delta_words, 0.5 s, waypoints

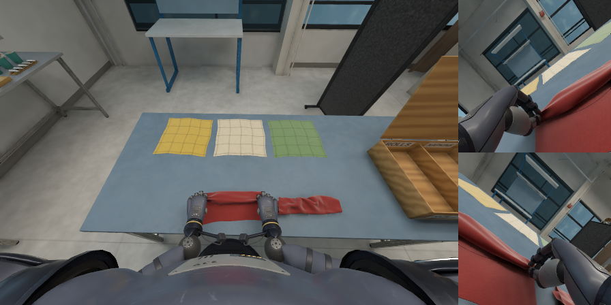R 136 687 226, 1 85 53, 1 -53 85, 0, tips 15 43 123, 21 55 125, 4 54 124, -12 50 122, -27 52 110. L -110 687 230, 0 85 53, -1 53 -85, 0, tips 15 -42 123, 21 -55 125, 4 -53 124, -12 -50 122, -28 -51 109. Base. Head 0 54. Camera 716, 0 81 58, 100 0 0

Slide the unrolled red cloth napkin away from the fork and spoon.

R down 5 near 1 tipnear 5t502508497i499492497m500500500r500501500l500500500 L down 4 near 1 tipnear 5t501493497i500506498m500501499r500500500l500500500 B500500499 E500500
